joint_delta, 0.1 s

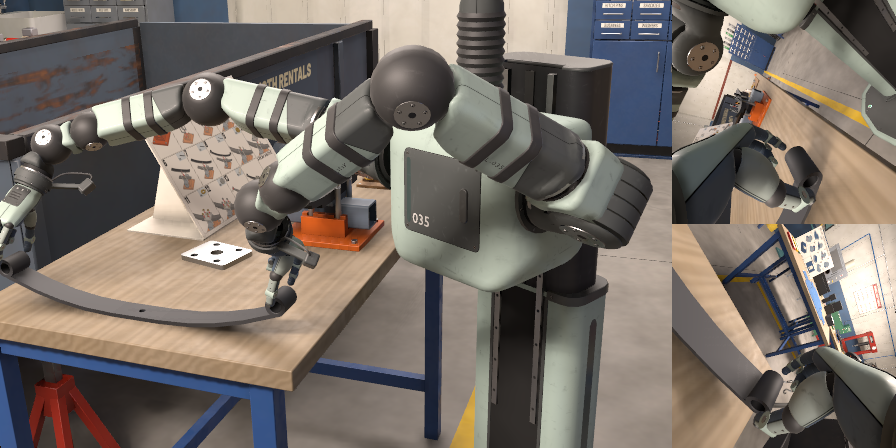R joints 124 61 6 44 -5 -50 -88, 530 -637 881, 15 -19 -97, 87 49 4, 39, tips 12 4 104, 12 75 105, 5 36 62, -9 34 55. L joints 129 -14 51 98 -13 -37 -104, 280 -188 882, 8 -23 -97, 88 47 -4, 40, tips 13 -3 105, 13 -75 106, 5 -36 62, -8 -34 55. Torso joints 634. Base. Camera 923 742 1388, -59 -73 -34, -77 64 -3

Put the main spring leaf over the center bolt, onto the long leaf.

R476505514498489509501499t500500500i499500500m500500500r500500500 L490490488501499516488501t500501500i500500500m500499499r500500500 B500500500
